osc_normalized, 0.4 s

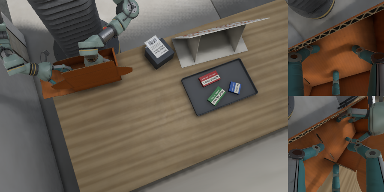R 490 -116 860, 20 74 -64, 84 22 51, 66, tips 0 -40 146, 34 20 146, -38 22 147. L 496 37 817, 0 -1 -100, 0 100 -1, 89, tips 0 52 147, 45 -26 146, -46 -27 146. Base. Camera 1011 73 1956, -24 12 -96, 37 93 2

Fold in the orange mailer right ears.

[0.090, 0.301, -0.008, 0.000, 0.000, 0.000, 0.11, 0.000, 0.000, 0.000, 0.000, 0.000, 0.000, 0.006, -0.004, -0.005, 0.000, 0.000, 0.000, 0.000, 0.000, 0.000, -0.37, 0.000, 0.000, 0.000, 0.000, 0.000, 0.000, 0.001, 0.006, 0.004, 0.000, 0.000, 0.000]
